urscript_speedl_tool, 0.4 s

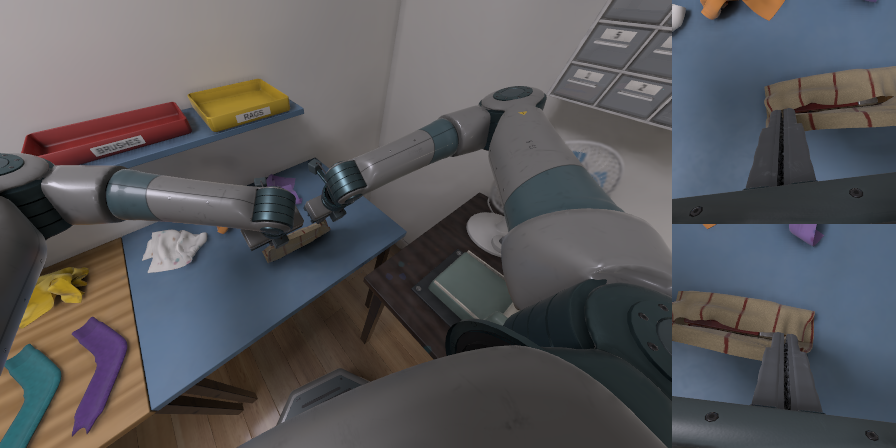R -51 517 466, -28 87 40, 82 0 57, 2. L -179 514 380, -27 88 40, 83 0 56, 2. Base. Head -23 49. Camera 650, 0 76 65, 100 0 0

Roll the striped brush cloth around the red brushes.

speedl(in_tool([0.103, -0.001, 0.051, 0.01, -0.37, 0.00]), a=5) # right
rq_move(254) # right
speedl(in_tool([0.104, 0.000, 0.052, 0.00, -0.38, 0.00]), a=5) # left
rq_move(255) # left
set_base([0.000, 0.000, 0.000])
set_head([0.00, 0.00])
